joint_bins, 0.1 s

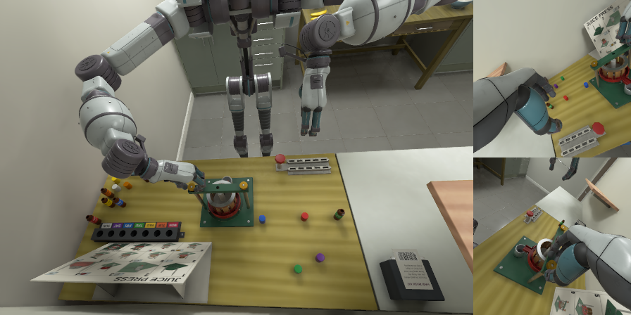R joints 86 47 -82 82 116 -70 -62, 709 -202 235, 0 0 -100, 0 100 0, 28, tips 22 35 153, 34 89 154, 9 78 155. L joints 114 64 -103 133 62 -74 74, 550 206 351, 1 0 -100, -100 1 -1, 59, tips 21 -18 153, 34 -98 155, 9 -98 155. Torso joints 571. Base. Camera 1045 54 899, -55 -12 -82, -2 99 -13

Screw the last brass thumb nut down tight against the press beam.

128 128 128 128 128 128 128 59 128 127 128 128 128 128 128 128 128 128 128 128 128 128 128 128 127 128 128 128 128 128 128 128 128 128 128 128 128 128
